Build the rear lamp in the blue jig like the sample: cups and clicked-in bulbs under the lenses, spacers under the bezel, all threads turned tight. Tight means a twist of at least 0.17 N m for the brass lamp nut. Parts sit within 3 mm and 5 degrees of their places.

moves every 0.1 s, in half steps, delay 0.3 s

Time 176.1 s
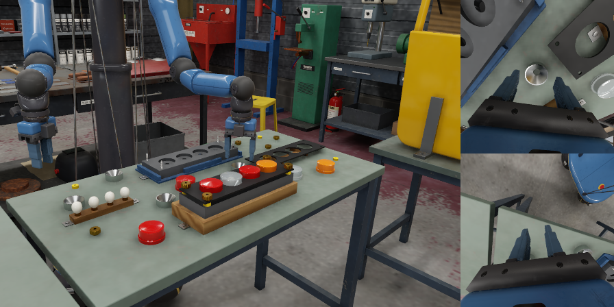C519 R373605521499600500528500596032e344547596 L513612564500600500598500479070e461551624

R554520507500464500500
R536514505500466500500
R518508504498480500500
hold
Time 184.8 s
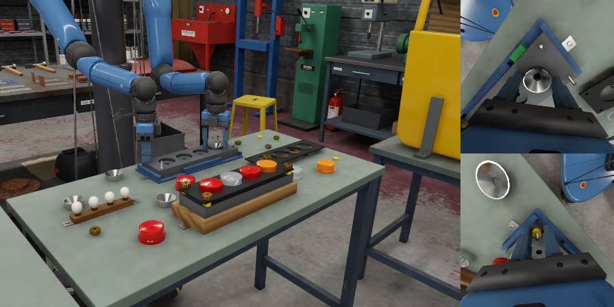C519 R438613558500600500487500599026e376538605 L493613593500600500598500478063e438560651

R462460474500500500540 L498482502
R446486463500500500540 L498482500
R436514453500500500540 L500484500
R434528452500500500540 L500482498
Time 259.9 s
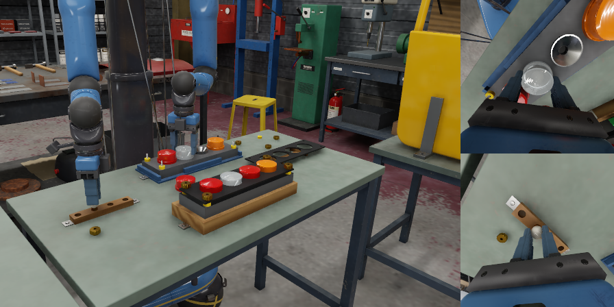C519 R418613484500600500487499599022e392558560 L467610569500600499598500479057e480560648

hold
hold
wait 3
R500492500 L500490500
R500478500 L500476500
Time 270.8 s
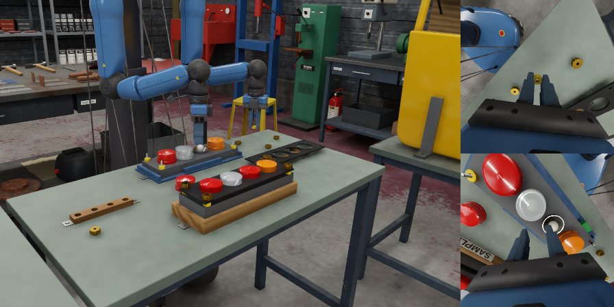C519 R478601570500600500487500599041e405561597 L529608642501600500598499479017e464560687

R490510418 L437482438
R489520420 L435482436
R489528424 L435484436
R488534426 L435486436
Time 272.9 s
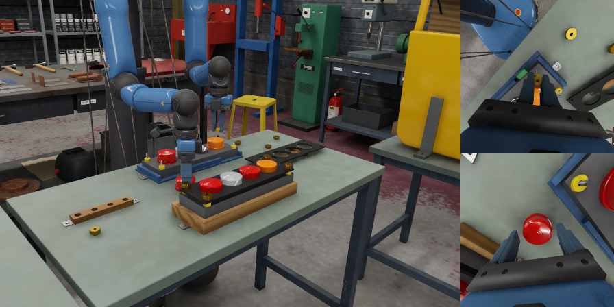C519 R472616528499600500487500599076e417559585 L494603609500600500598500478017e469561683

R500502500 L500506500
hold
hold
hold
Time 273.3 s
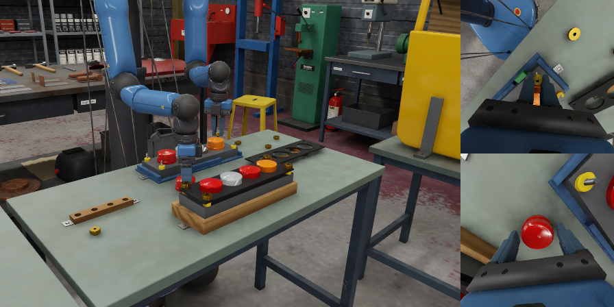C519 R472619528499600500487500599076e417559585 L494607609500600500598500478017e469561684

hold
R500498502500500500492
hold
R498500500
hold
R500500500 L500508500
L500526500
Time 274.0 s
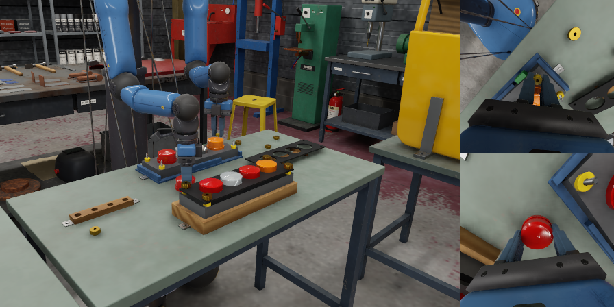C519 R472619528499600500487500599058e417559585 L494607609500600500598500478017e469561684

L500530500
L500518500
L500508500498500500510
L500502502500500500509
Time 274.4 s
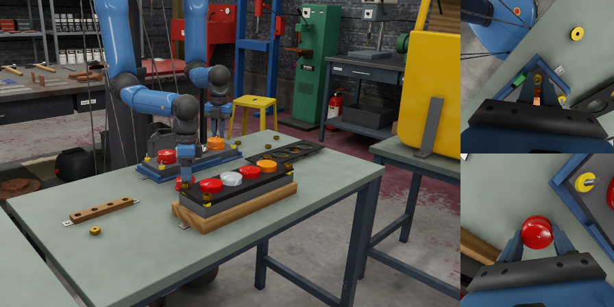C519 R472619528499600500487500599058e417559585 L494611609500600500598500478017e469561684

hold
L500500500
hold
hold
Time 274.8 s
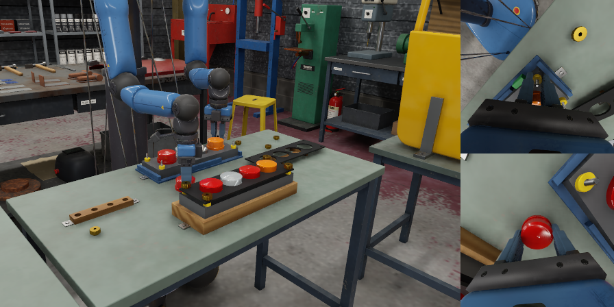C519 R472619528499600500487500599058e417559585 L494613610500600500598500478026e468561685

R500490500 L498490500
R500476502 L498476500
R501460515 L512456502
R506444534 L531438506
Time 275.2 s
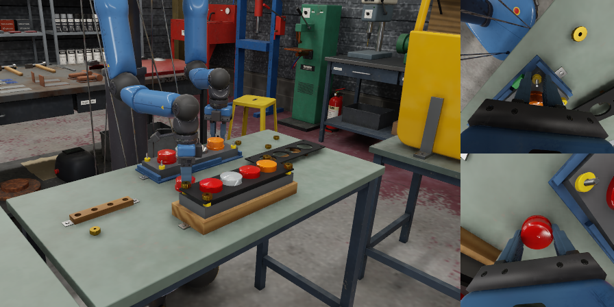C519 R472619528499600500487500599058e417559585 L494613610500600500598500478026e468561685

R508442553 L555444513
R509454567 L580472520
R510464573 L597494523
R511466576 L602502522
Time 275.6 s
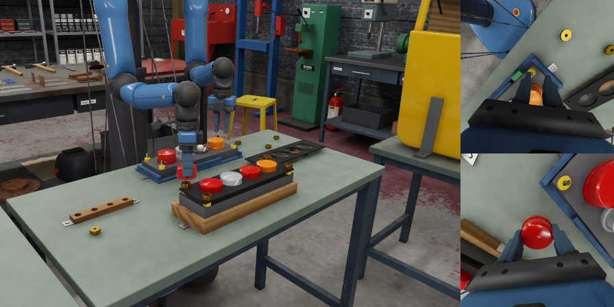C519 R473609533499600499487501599058e416560587 L499602610500600500598500478026e469561683

R511470576 L600508522
R511478578 L600514522
R511488580 L600518522
R510496582 L600520522
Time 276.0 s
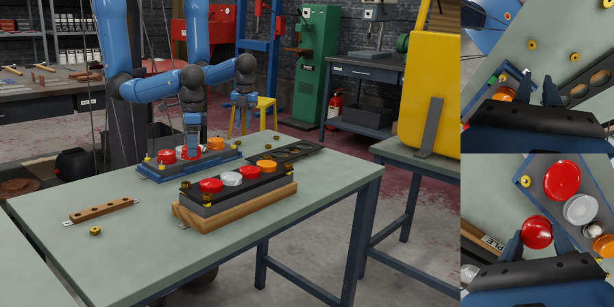C519 R475601549499600499487501599058e412560592 L520600615500600500598500478026e473560678

R512502584 L598524521
R512506582 L594526521
R510508571 L580524516
R508506553 L555518511
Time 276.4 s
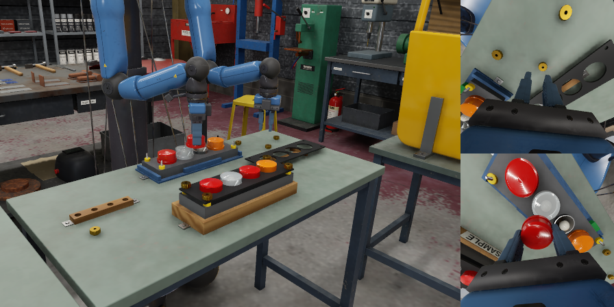C519 R478598567499600499487501599058e407561596 L542604620499600500598500478026e482559672

R504504531 L529512506
hold
L502500500
R500500500
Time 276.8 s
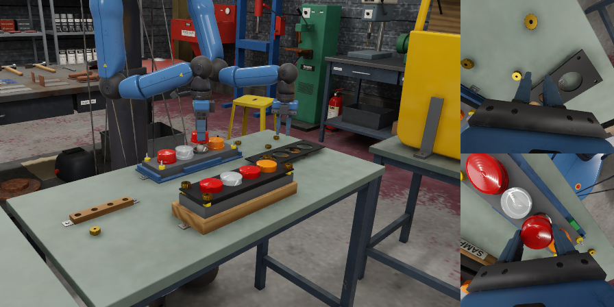C519 R480600581499600499487501599058e404561596 L557609623500600500598500478026e491556668

L500500500
hold
hold
hold
R500512502
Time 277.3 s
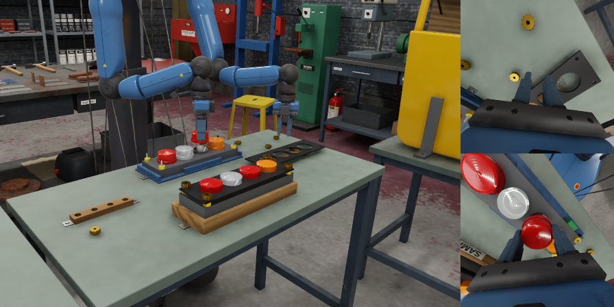C519 R480600582499600500487500599058e404561596 L558610624500600500598500478026e492556668

R500526502
R498532502
R498530502
R500522500500500498500
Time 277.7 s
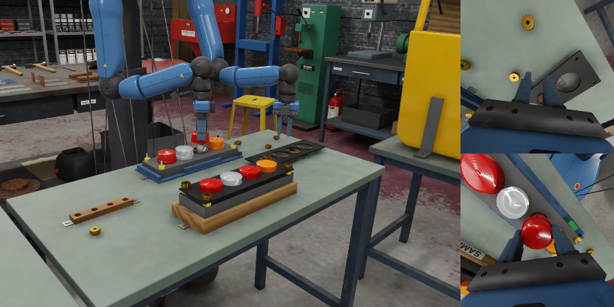C519 R480601582499600500487500599058e404561596 L558610624500600500598500478026e492556668

R502514500
R500514500
R500514500
R500510500
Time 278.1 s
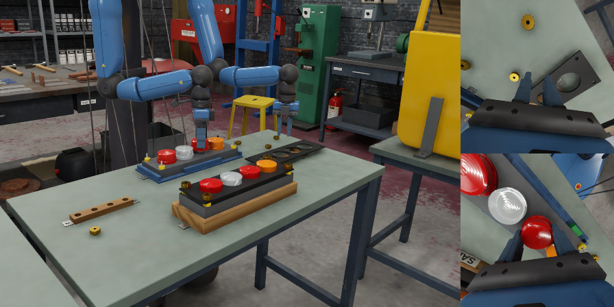C519 R480608582499600500487500599058e402560597 L558610624500600500598500478026e492556668

hold
hold
R500500500500500500510
hold
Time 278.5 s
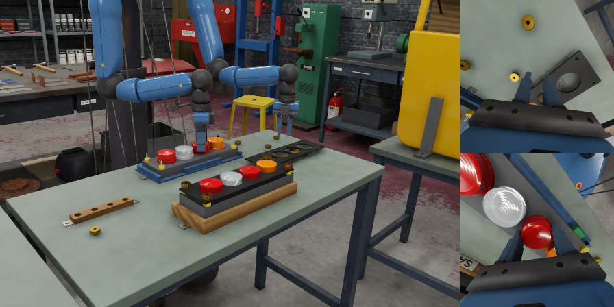C519 R480610582500600500487500599058e402560597 L558610624500600500598500478026e492556668

hold
hold
R500496500 L502498500
R500482500 L514498503500510500500
R502466500 L527498505500518500540
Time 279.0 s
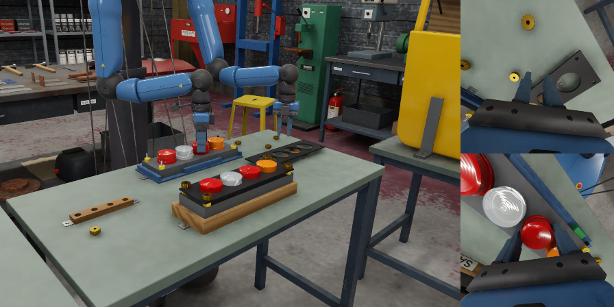C519 R480610582500600500487500599068e402560597 L558610624500600500598500478026e492556668

R518444504500490500500 L541498508500522500540
R539432508500478500519 L549496510500524500540
R569452510500474500500 L551498510500522500540
R592480508500474502500 L551500508500522500540
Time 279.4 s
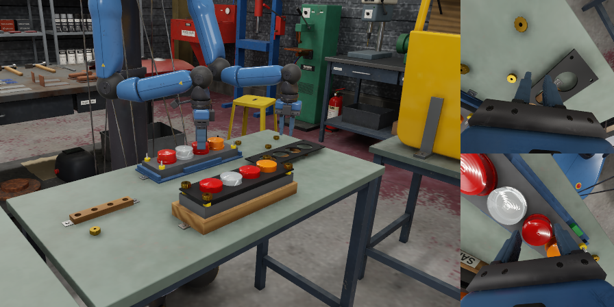C519 R480607582500600500487500599068e403560597 L561609624500600500596500472026e494555667

R599502495500474502500 L551500508500522498529
R598516479500474500500 L551500510500522498500
R589528461500474498500 L551502510500522500500
R578538446500474498500 L549502510500522500500
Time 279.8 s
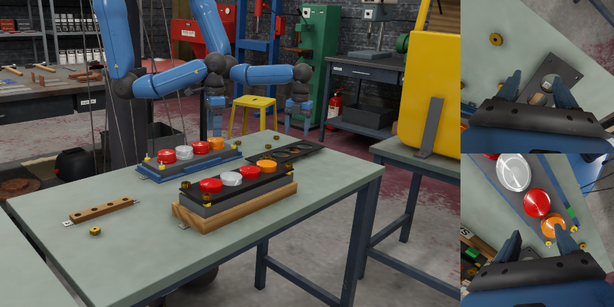C519 R494596584499600500469500595073e418560594 L572609626500600500589500455066e503552665

R563548439500474498500 L549502510500522498500
R551550439500474498500 L549504510500522498500
R534540452500474498500 L543504509500522500500
R519528467500474500500 L533502507500520500500
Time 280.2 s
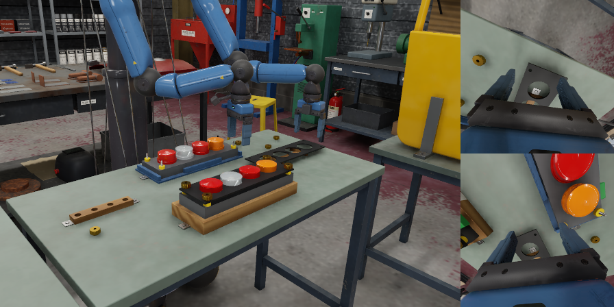C519 R514602576499600500450500587087e437555590 L584610628500600500580500440086e512547663

R507514483498484500500 L518500504500512500500
hold
hold
hold
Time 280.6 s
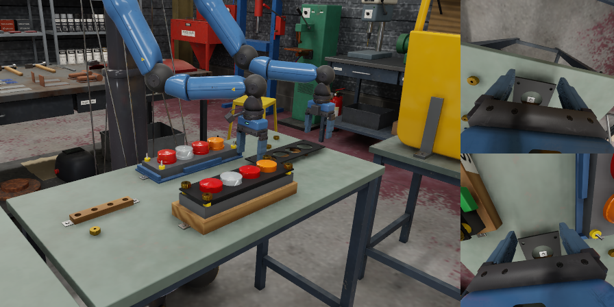C519 R523611565499600501434499575087e446551586 L593611630500600500569500428086e520541662

hold
hold
R500514502 L500516498
R498526502 L498530498500502500500
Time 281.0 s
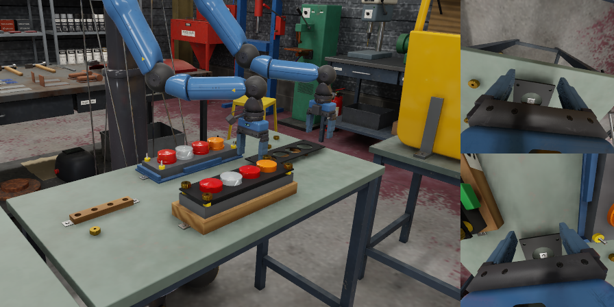C519 R523612565499600500432500574087e446551585 L594611630500600500568500427086e521540661

R498532502500502500500 L498536500
R500534502 L498536498
R503524505 L495526495
R507512507 L491514492
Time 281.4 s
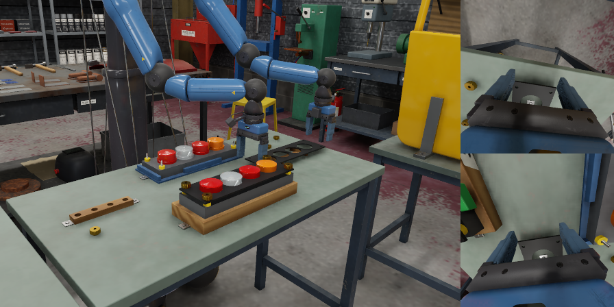C519 R523615565499600500432500574087e446551586 L594614630500600500567500426086e522540661

R510504510 L489506492
R508500510 L489500492
R509498508 L491498494
R507498505 L493500495
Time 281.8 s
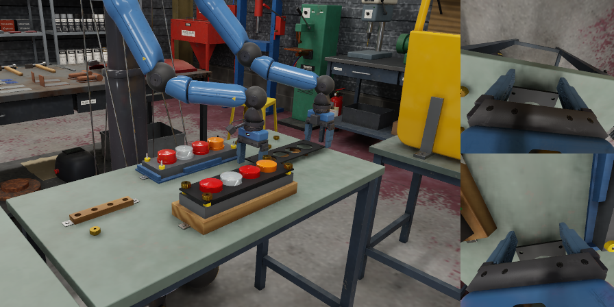C519 R524620566499600500433500574087e447550586 L593620629500600500567500426086e523539660

L491502494
R507498505
L491500492498500502500
hold
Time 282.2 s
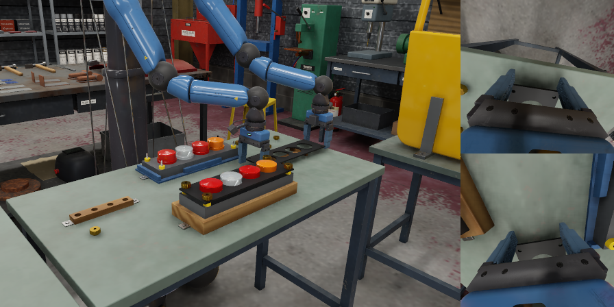C519 R525620567498600499433500574087e449550586 L592620628501600501567500426086e522540660

hold
R507482505 L491486494
R505464505503500496500 L487468493
R486448499 L470454488
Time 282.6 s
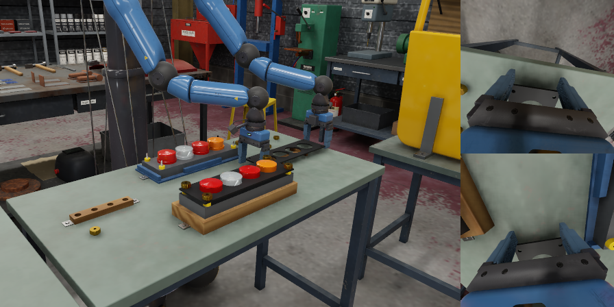C519 R524620567498600499433500574087e449550586 L592620628501600501567500426086e521540660

R460442494 L445448481
R441450490 L423454477
R427462486 L411468474
R423470485 L407476473
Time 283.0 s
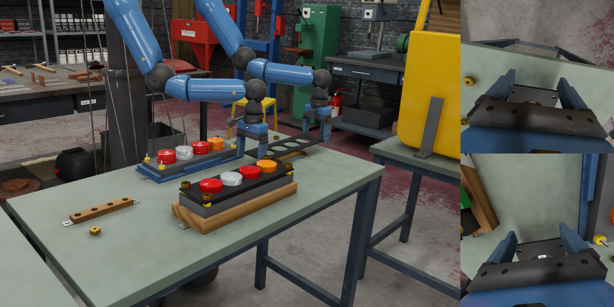C519 R521613566499600499433500574087e446551586 L589612627501600501567500426086e518543661

R425474485 L407476473
R425474485 L408478471
R423474485 L408480471
R422480484 L406484471
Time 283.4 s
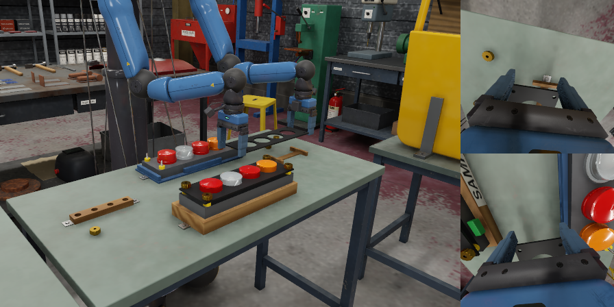C519 R504605562499600499432500574087e432557588 L571605623502600501568499426086e504551663

R422486484 L406488471
R422490484 L403492473
R422492484 L404494471
R422494484 L406496471
